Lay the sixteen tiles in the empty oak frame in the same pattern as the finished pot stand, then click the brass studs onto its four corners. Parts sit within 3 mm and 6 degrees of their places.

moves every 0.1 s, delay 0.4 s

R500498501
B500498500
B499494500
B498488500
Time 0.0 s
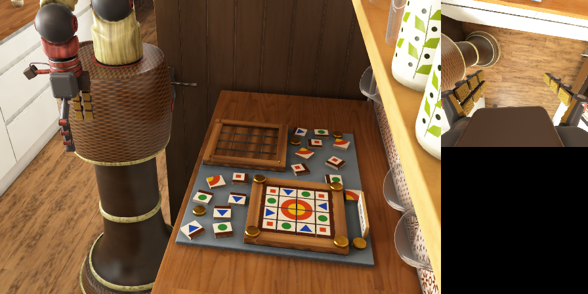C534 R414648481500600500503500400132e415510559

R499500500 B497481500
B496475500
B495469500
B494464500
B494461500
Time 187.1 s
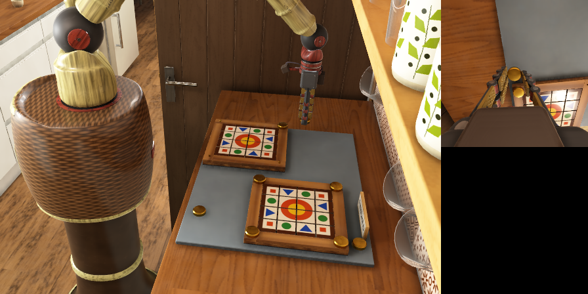C534 R567691583501600500478500403034e492551561

R447498506
R448498506
R448498506
R447498506
R448498506
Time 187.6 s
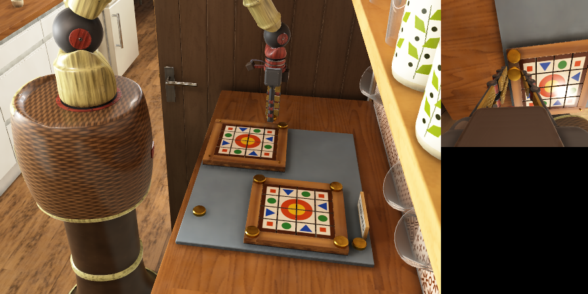C534 R539691587501600499478500403034e479539564

R450499506
R457500505
R466502503
R477503502
R487503501
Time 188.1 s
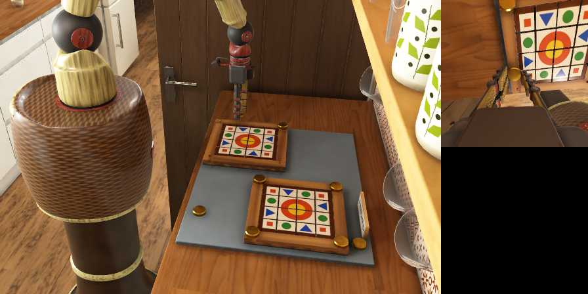C534 R509692591500600499478499403034e465531567

R495501500
R498500499
hold
hold
hold
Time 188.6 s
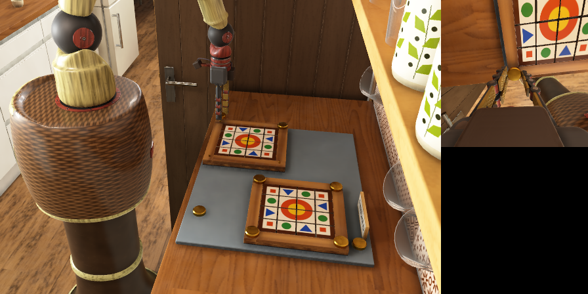C534 R501694592500600499478499402034e462530569

hold
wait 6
R499502498
R499505497
R499506497
R500504498
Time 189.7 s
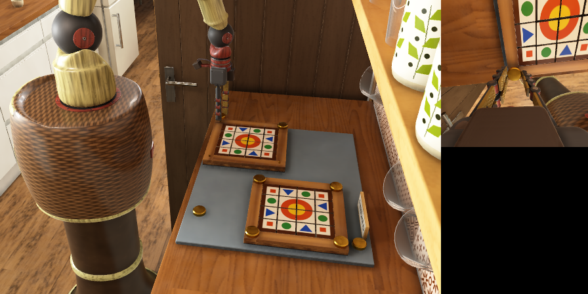C534 R501694592500600500478500403034e462530569

R499503499
R498502499
R499501499
hold
hold
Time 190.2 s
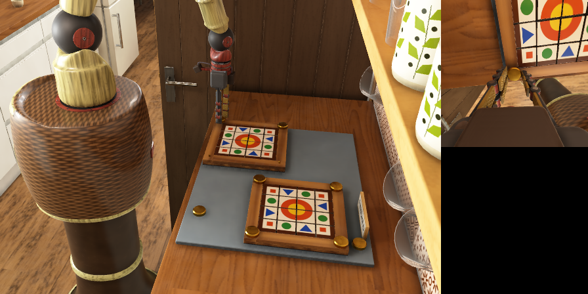C534 R501697592499600500478499403034e463533570

R499499499
R499499499501500500510
R499499499501500500507
hold
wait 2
R499499499
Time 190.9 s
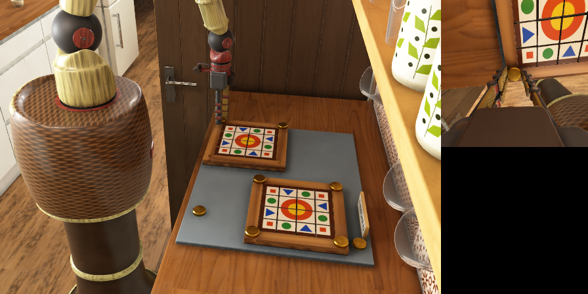C534 R501697592500600500478500403034e464533570

R499497499
R499492499
R500487499
R499489499
hold
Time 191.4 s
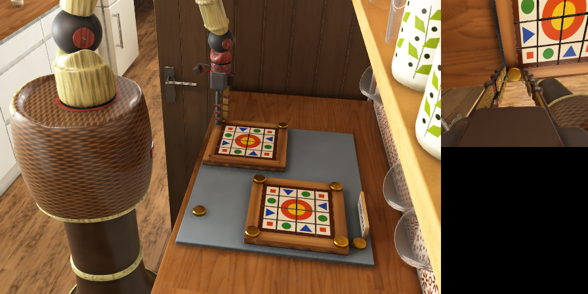C534 R501698592500600500478500403041e464533570

hold
R500499499
hold
hold
R499498499500500500460
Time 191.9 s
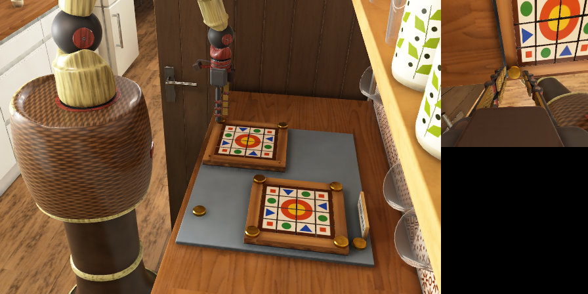C534 R501694592500600500478500403041e462531569

hold
hold
hold
hold
hold
hold
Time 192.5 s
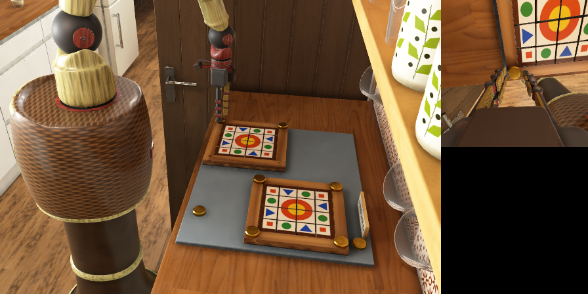C534 R501694592500600500478500403038e462531569

hold
hold
hold
R499501499
R499505499
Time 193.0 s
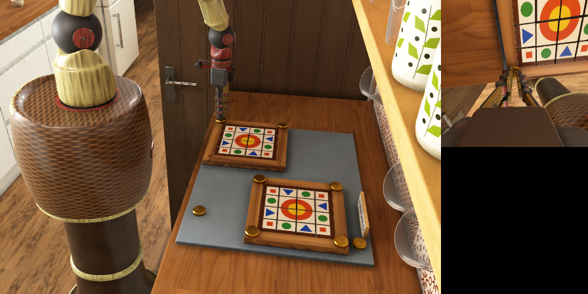C534 R501694592499600500478500403001e462531569

R499508499
R499510499
R499513499
R499516499
R499518499
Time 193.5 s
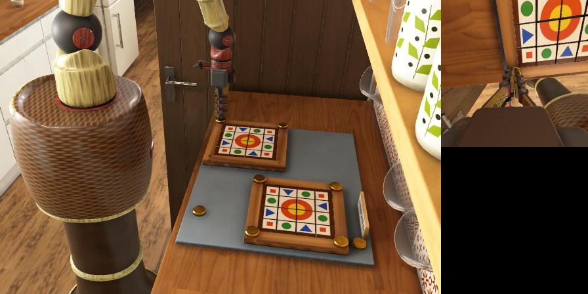C534 R501696592499600500478500403000e463532569

hold
hold
R499506498500500500538
R499496498
R499492499
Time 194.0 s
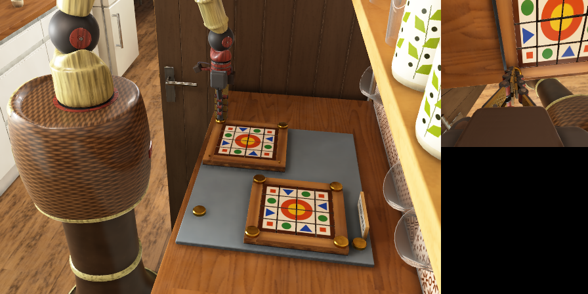C534 R501696592500600500478500403000e464533570

R498490498
R495490495
R496490493
R497492486
R497496476
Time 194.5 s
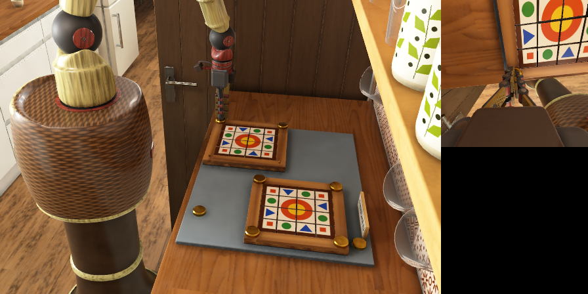C534 R502695592499600500478500403000e462531569

R496498464
R495498455
R493498450
R492498448
R492499447
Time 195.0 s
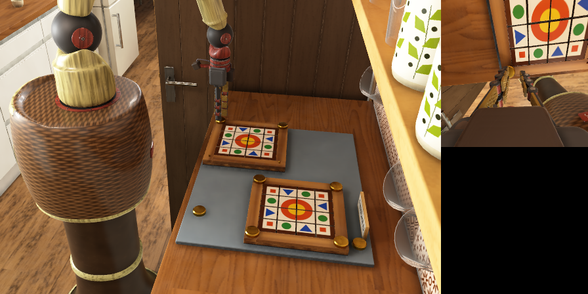C534 R500692582500600501478501403040e461528562

R492499447
R493499447499499500500
R493498447
R493499447
R493499447
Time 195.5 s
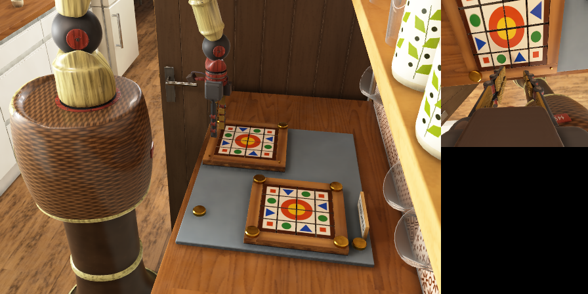C534 R496692554500600501478501403044e461525546

R493499447
R493499447
R492499447
R492499447
R493499447498499500500
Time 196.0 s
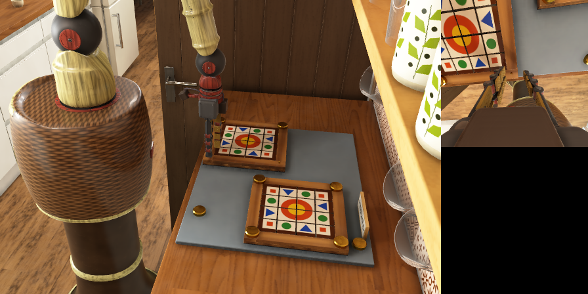C534 R493692526500600502479501402044e460524529

R493499447
R494500449
R494501452
R495504461
R496505471
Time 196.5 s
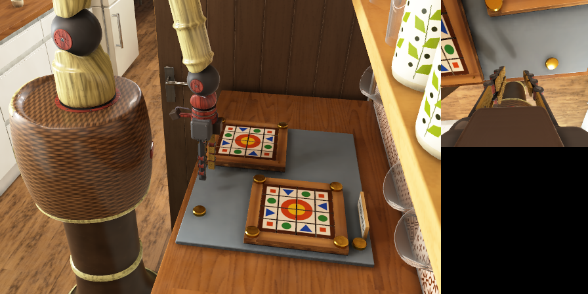C534 R489692498500600501479501402044e457525512

R497506483
R498504493
R499502499
R500500500
hold
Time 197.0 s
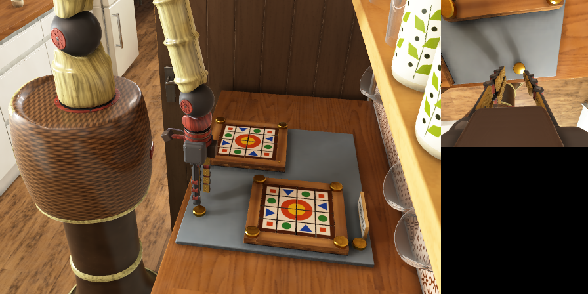C534 R487694480500600501479501402044e456528501

hold
hold
hold
hold
R499498503
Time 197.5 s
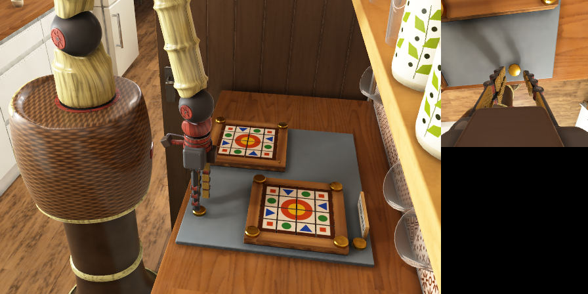C534 R487696479500600500479500402044e457529500

hold
hold
hold
hold
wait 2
R499501501
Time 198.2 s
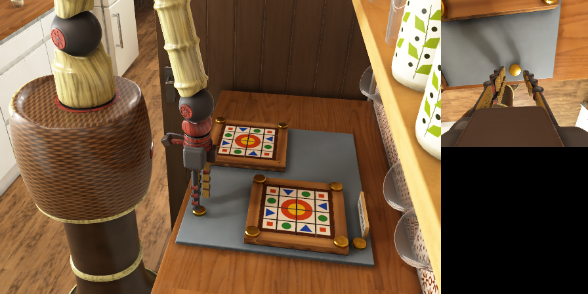C534 R487696479500600500479500402044e457529500

R499503500
R499503500
R499503500
R498509501
R498513501
R499512501
R500507500
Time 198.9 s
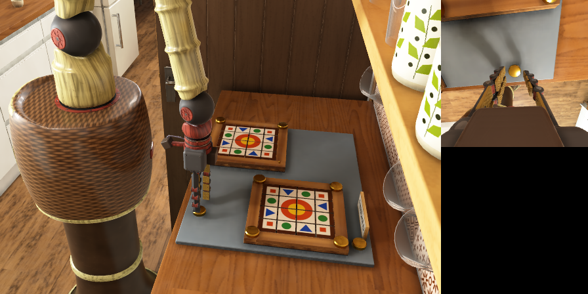C534 R487698479500600500479500402044e458531499

R498503501
hold
hold
hold
R500499501500500500480
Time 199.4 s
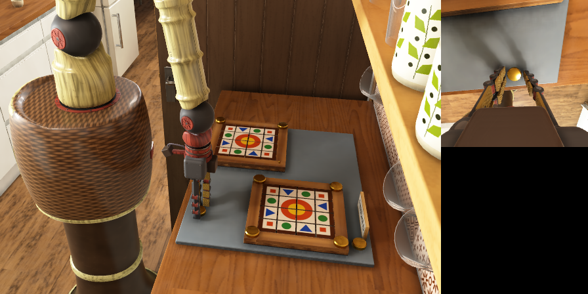C534 R487703479500600500479500402044e461535497

hold
R499498501
hold
hold
hold
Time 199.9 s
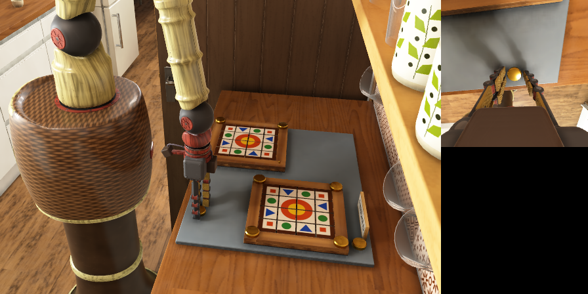C534 R487703479500600500479500402044e461535497

hold
hold
R499498501
R499494501
R499489501
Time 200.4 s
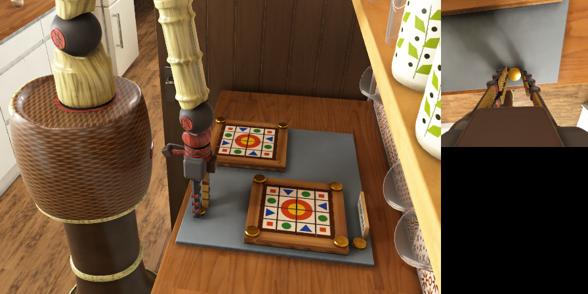C534 R487703479500600500479500402034e461535497

R499482503
R499477507500502500500
R501477515500505500500
R502480525500509500500
R503487537500513500500
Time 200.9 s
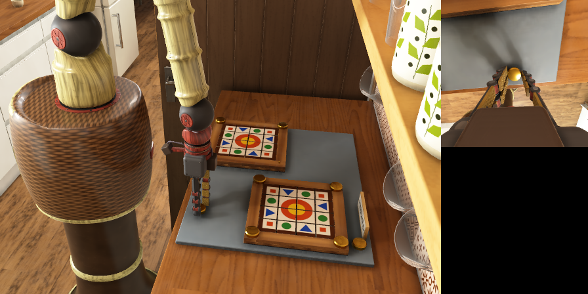C534 R487700479500600500479500402034e459532499

R504493546501516500500
R503497553501518500500
R503498555501519500500
R503499556501519499500
R504499555501519499500
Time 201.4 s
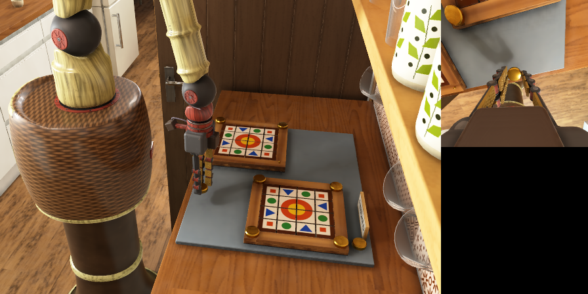C534 R489691495500600499461499408034e456525511

R504499553501519500500
R503500550502518500500
R502502541502515500500
R501504530502511500500
R501503517501507500500
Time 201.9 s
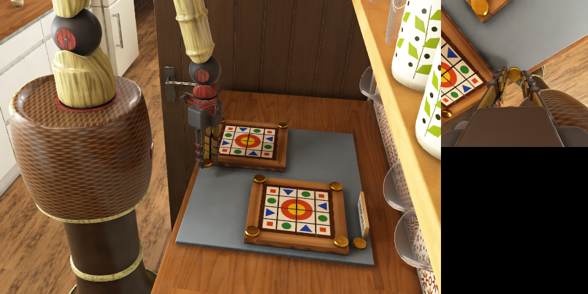C534 R492691526500600498429499429034e459523529

R500503508
R500501502501501499500
hold
R499499499
hold
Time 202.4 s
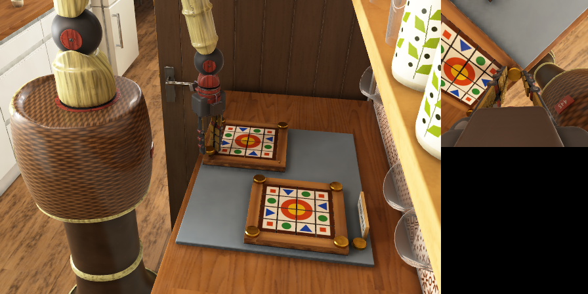C534 R493693538499600499420499440034e461525537

hold
hold
hold
R499498498
R499498497
hold
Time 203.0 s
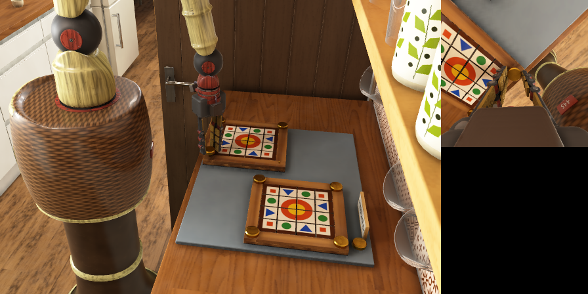C534 R493694539500600500420500440034e461525537

R499499498
hold
hold
hold
hold
hold
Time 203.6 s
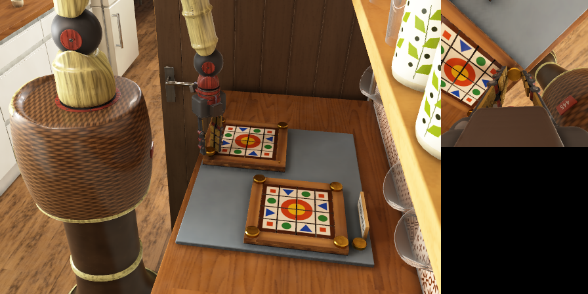C534 R493694538500600500420500440034e461525537

R499502498
R499505498
R499506498
R499505499
R499504499
R499502499
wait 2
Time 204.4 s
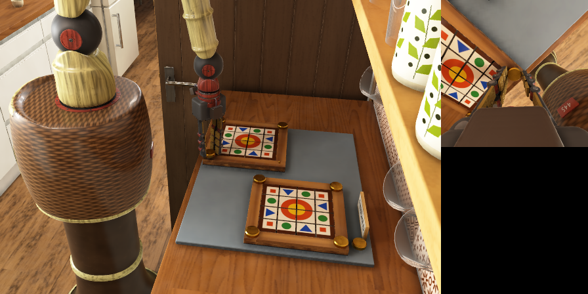C534 R493697538500600500420500441034e464528537

hold
R499501499500500500510
R499501499500500500507
hold
hold
hold
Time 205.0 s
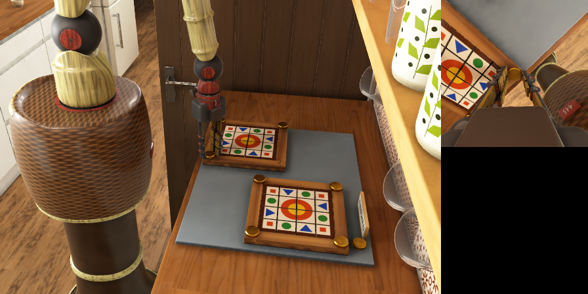C534 R493697538500600500420500441034e464528537

hold
R498497499
R499491499
R500486500
R500489500
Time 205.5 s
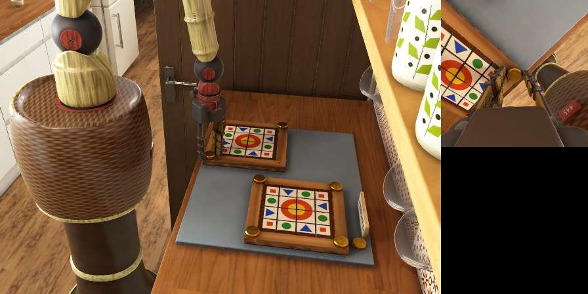C534 R493698538500600500420500441041e465529537

hold
hold
hold
R499499499500500500460
hold
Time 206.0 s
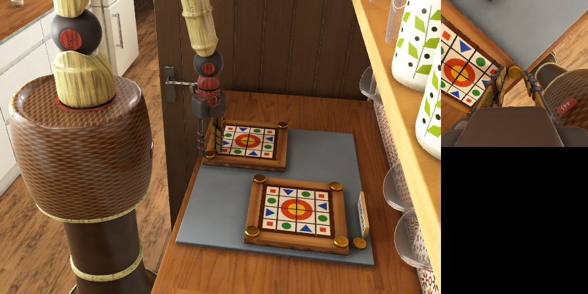C534 R493694538500600500420500440041e462526537

hold
hold
hold
hold
hold
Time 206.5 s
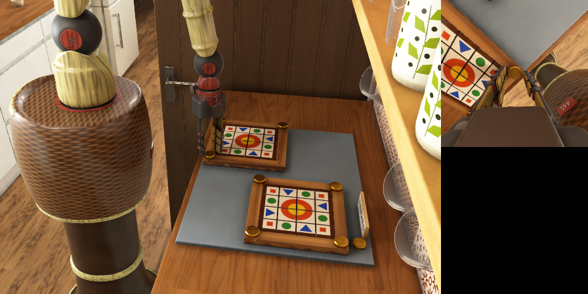C534 R493695538500600500420500440039e462526537

hold
hold
hold
hold
R499503499
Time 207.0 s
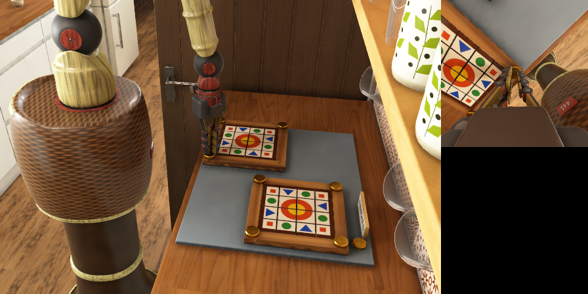C534 R493695538500600500420500440000e462526537

R499507499
R499510499
R499510499
R499513499
R499516499
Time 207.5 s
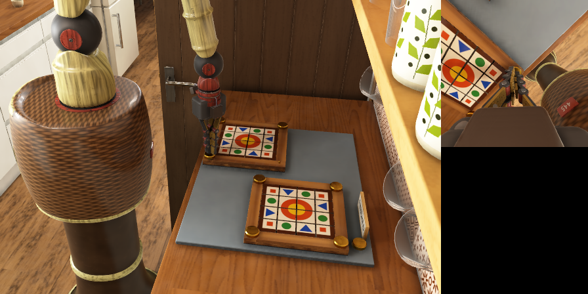C534 R493696538500600500420500440000e463527537

hold
R499517499
hold
hold
R499506498500500501538
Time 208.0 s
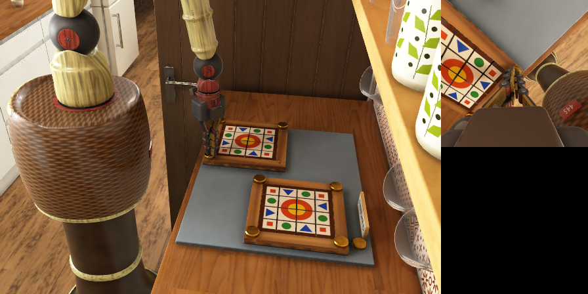C534 R493696538500600500420500440000e464528537

R499496498
R499492499500500500500
R499491498
R497490497500501499500
R499490495500502500500
R505493489500505500500
R512496482500509500500
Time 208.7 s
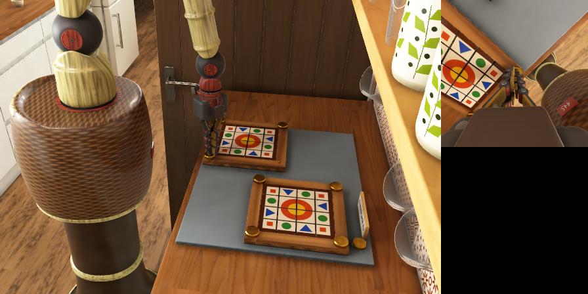C534 R493694537500600500420500441003e462526537

R518498473500513500500
R522499466500516500500
R524499462500519500500
R526498461500520500500
R526498461499520500500
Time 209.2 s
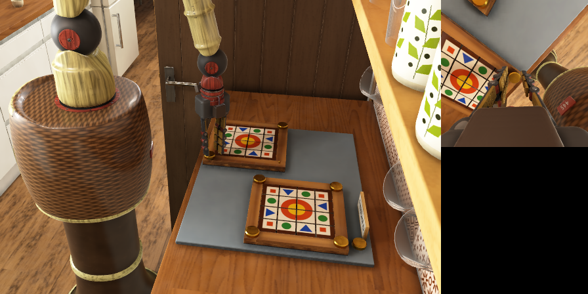C534 R498692530500600500413500451041e462525532

R527499461499519499500
R528499462499519499500
R529498463499520500500
R529499464499520500500
R530499465499520499500
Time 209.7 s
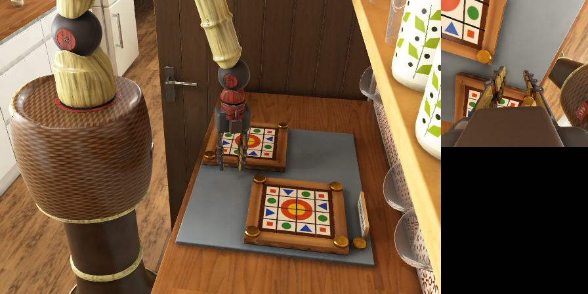C534 R514692508500600501401500489044e468529520

R531499466499519499500
R531498466499519500500
R531499467499520500500
R533498468499520499500
R534498470499519499500
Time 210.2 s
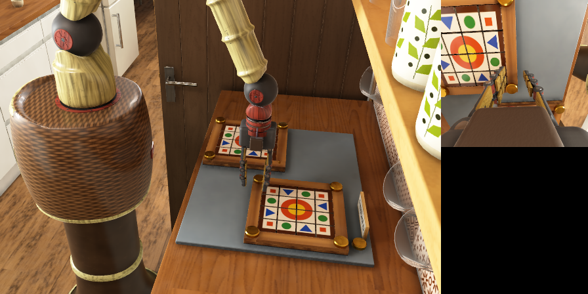C534 R529692490500600501403500522044e475535510

R534498471499519499500
R535499472499519499500
R537498473499520499500
R537498474499520500500
R538498476500519499500
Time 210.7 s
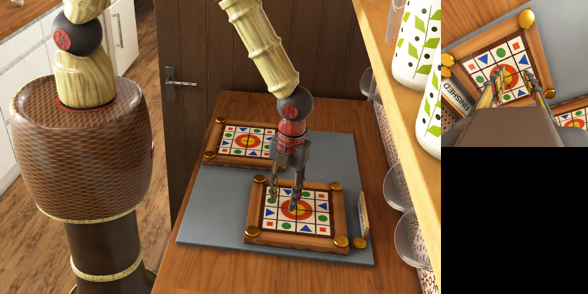C534 R547692472499600501417499556044e483545501

R539499478500519499500
R540498479499520499500
R539499482499519499500
R538501485499517499500
R531504489499514499500
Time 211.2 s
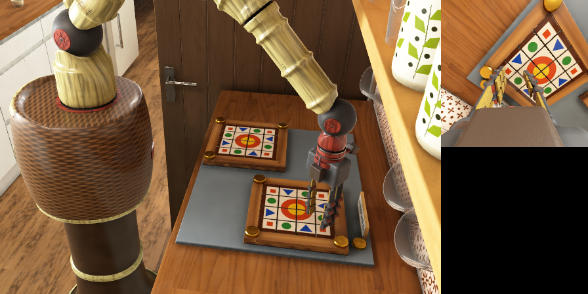C534 R570692457499600501446499584044e493559494

R523505493499511499500
R513504497499507499500
R505502499
R500500500
R499500501500500499500
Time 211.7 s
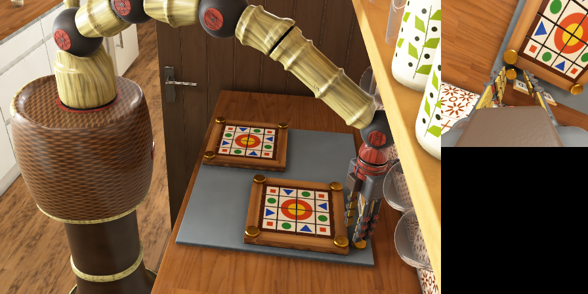C534 R587694450499600500470499595044e502578490

hold
hold
hold
hold
hold
